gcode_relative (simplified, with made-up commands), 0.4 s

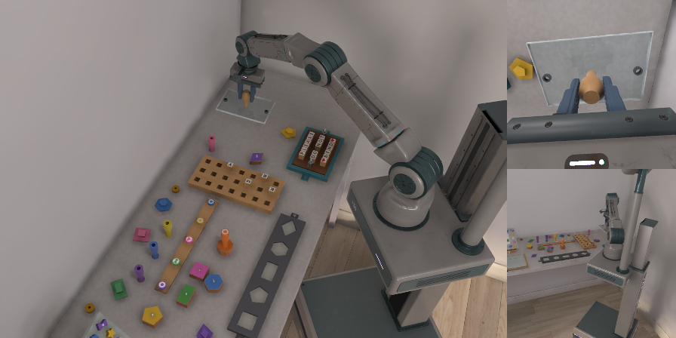R 384 -581 125, 0 0 -100, 83 -56 0, 32. Base. Camera 772 821 1413, -19 -63 -75, -97 24 5

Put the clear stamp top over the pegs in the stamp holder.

G91 G1 X-37.9 Y37.7 Z7.0 A-0.4 B0.2 C-16.8 S0.0
